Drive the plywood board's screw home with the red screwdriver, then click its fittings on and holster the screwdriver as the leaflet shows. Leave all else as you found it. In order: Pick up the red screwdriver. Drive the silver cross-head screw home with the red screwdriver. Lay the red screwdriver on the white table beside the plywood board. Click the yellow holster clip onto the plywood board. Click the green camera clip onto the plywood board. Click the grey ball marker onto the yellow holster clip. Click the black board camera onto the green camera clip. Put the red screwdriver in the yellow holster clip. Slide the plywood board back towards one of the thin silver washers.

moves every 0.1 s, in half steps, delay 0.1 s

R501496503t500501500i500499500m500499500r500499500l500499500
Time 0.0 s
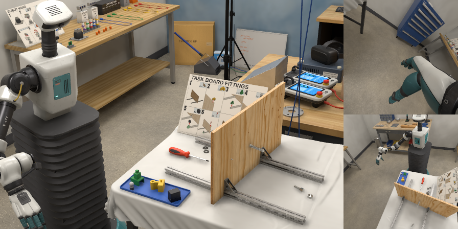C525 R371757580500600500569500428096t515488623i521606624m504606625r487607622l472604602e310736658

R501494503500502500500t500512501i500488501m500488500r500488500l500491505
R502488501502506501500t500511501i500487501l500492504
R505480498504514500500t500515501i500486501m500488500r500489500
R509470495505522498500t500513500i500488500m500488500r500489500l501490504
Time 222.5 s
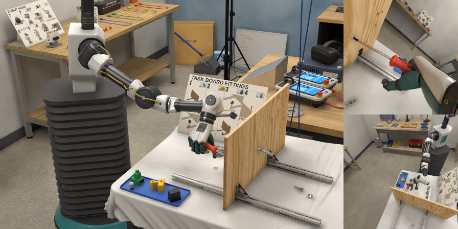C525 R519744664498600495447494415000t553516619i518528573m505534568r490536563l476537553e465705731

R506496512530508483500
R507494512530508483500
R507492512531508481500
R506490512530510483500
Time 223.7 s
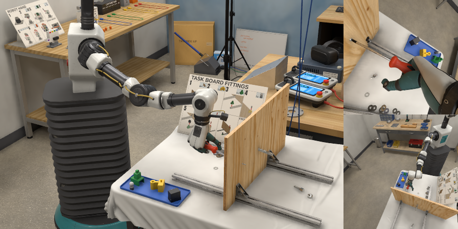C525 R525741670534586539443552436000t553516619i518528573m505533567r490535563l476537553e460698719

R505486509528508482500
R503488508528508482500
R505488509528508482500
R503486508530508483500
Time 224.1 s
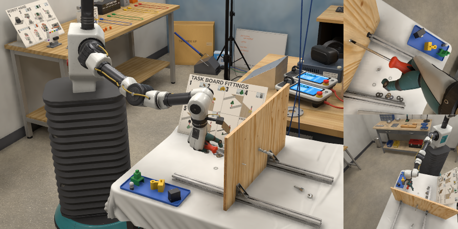C525 R527739672545573550446568450000t553516619i518528573m505533567r490535563l476537553e457696715

R503484508530508483500
R503484508530508483500
R501486507528508482500
R502486505528508482500
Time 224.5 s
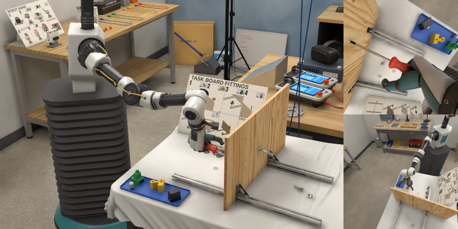C525 R528737673556558559452581465000t553516619i518528573m505534568r490536563l476537553e454694711

R500484504529508481500
R502480505530510479500
R500482504530508479500
R500482504527508480500
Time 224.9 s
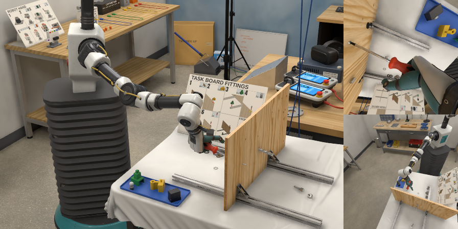C525 R530734673567539563462591484000t553516619i518528573m505534568r490536564l476537553e450693708

R500480504528508478500
R498482504526508477500
R498480504528508478500
R497480501526508479500
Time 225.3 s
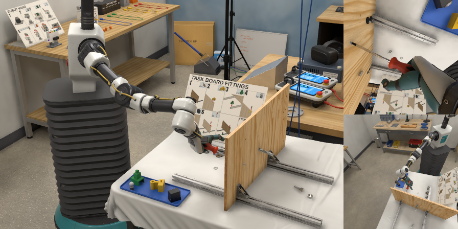C525 R531731673574519564474597501000t553516619i518528573m505534569r490536564l476537553e447692705

R498482504521506479500
R496484503515504483500
R496486505510502489500
hold
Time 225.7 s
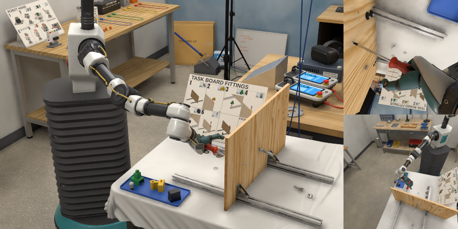C525 R532728673578502562487598514000t553516619i518528573m505534569r490536564l476537553e443692702

hold
hold
R495490506
R491490505500500496500
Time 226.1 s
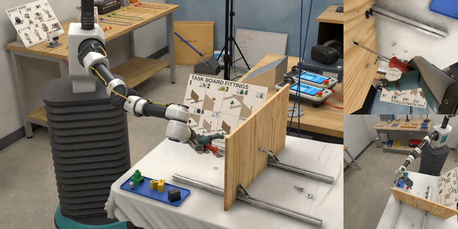C525 R532728673579499562488598516000t553516619i518528573m505534569r490536564l476537553e443693702

R484486506498500495500
R474484512
R465482523497500496500
R461482530499498497500
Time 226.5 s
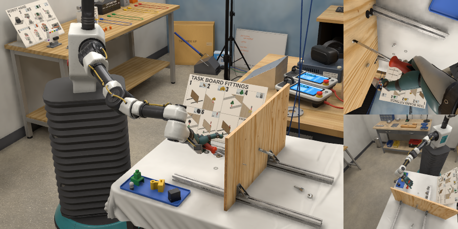C525 R530727673579498562490598515000t553516619i518528573m505534568r490536563l476537553e436694699

R467484528
R479488521
R489492515
hold
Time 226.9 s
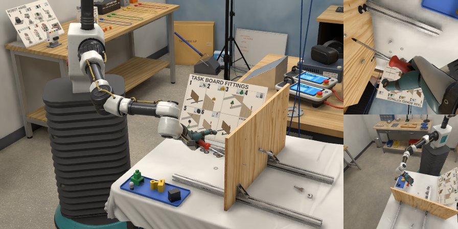C525 R525725677578498562491598515000t553516619i518528573m505534568r490536563l476537553e422689692

hold
hold
R494496504
hold
R495490506502500501500
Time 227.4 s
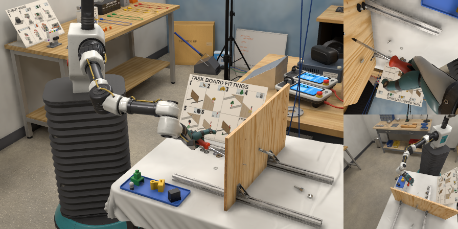C525 R524725677578498562491598515000t553516619i518528573m505534568r490536563l476537553e422688692

R495478511503498499500
R491460518505494498500
R488440530509488495500
R486424538513484495500
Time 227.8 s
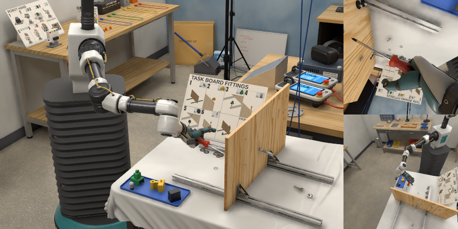C525 R524722679577496563491598517000t553516619i518528573m505534568r490536563l476537553e421686691

R487416545515482492500
R491410547512480488500
R495408548510480483500
R502406543508484477500
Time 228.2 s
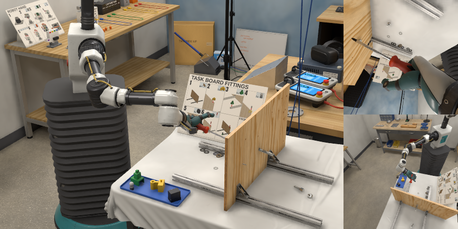C525 R522708686570487571493597525000t553516619i518528573m505534567r490536563l476537553e420679690

R512406535504490473500
R522406519499498469500
R530408501498504468500
R536410484498512468500
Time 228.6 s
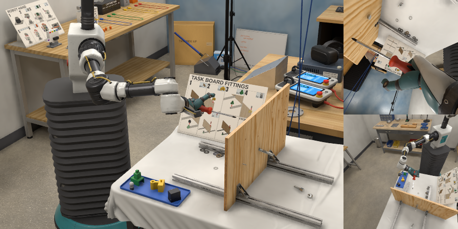C525 R524690692561474575507596528000t553516619i518528573m505534567r490536563l476537553e421676690

R539414470497520470500
R537420460497524474500
R530428455500526478500
R522440457501522483500
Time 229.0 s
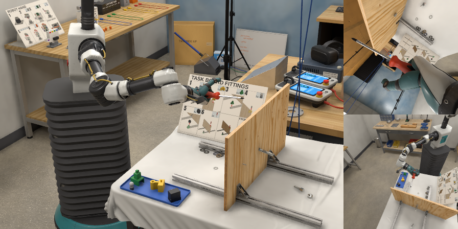C525 R532674687562464569528593524000t553516619i518528573m505534567r490536563l476537553e424679691

R514458467502518487500
R507472481
R501486494500506496500
hold
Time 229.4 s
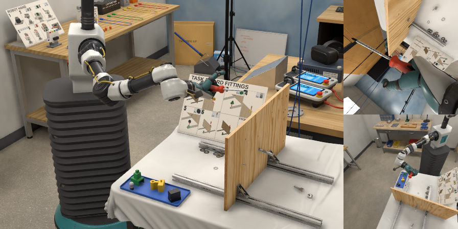C525 R536665680566458562538590521000t553516619i518528573m505534567r490536563l476537553e428680692

hold
hold
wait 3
R494496504
hold
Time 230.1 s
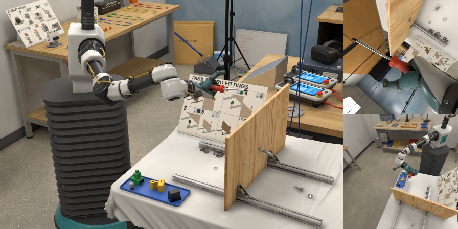C525 R536665679567457561539590520000t553516619i518528573m505534567r490536563l476537553e427679692

hold
hold
hold
B499498501
B497496502
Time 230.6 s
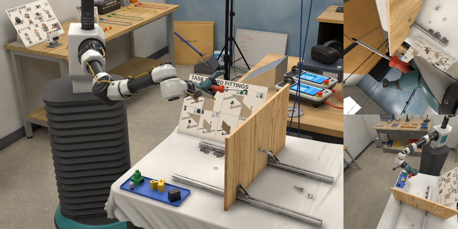C525 R536665679567457561539590520000t553516619i518528573m505534567r490536563l476537553e427679692

B495492503
R495496502500500500500 B493489503
B491486505
B488483506
